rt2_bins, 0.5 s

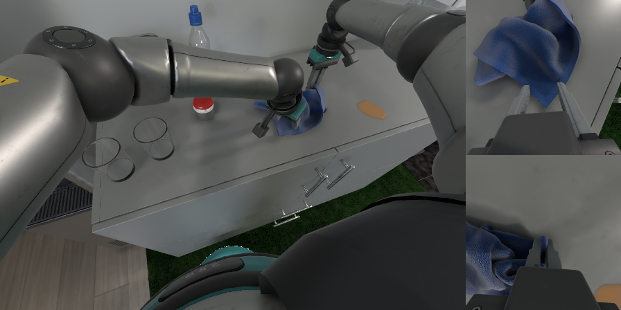R 482 -444 880, -2 -1 -100, 1 -100 1, 7. L 370 -287 902, 28 -42 -87, -84 -54 -1, 44. Camera 75 -23 1298, 51 -18 -84, -33 -94 0

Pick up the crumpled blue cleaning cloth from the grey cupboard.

0 128 128 128 128 128 128 236 131 123 119 129 130 128 114
